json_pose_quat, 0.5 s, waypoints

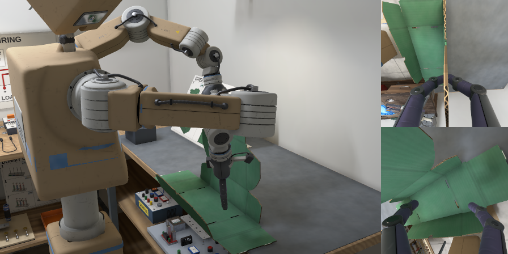R 391 -139 115, 28 32 -90, -46 -78 -42, 102, tips 0 -61 146, 0 57 147. L 477 27 234, 0 -30 -95, 100 -1 1, 0, tips 0 11 144, 0 -2 144. Base. Camera -186 -1086 659, 42 85 -30, 89 -45 -2
{"right": {"position": [0.391, -0.139, 0.115], "rotation": [0.197, -0.939, 0.267, -0.094], "gripper": 0.102, "thumb": [0.000, -0.061, 0.146], "index": [0.000, 0.057, 0.147]}, "left": {"position": [0.477, 0.027, 0.234], "rotation": [0.108, 0.704, 0.694, -0.105], "gripper": 0.000, "thumb": [0.000, 0.011, 0.144], "index": [0.000, -0.002, 0.144]}, "base": [0.000, 0.000, 0.000]}

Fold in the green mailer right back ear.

{"right": {"position": [0.403, -0.203, 0.111], "rotation": [0.313, -0.805, 0.492, 0.111], "gripper": 0.070, "thumb": [0.000, -0.048, 0.146], "index": [0.000, 0.036, 0.147]}, "left": {"position": [0.475, 0.025, 0.229], "rotation": [0.105, 0.704, 0.694, -0.107], "thumb": [0.000, -0.013, 0.131], "index": [0.000, 0.030, 0.120]}}
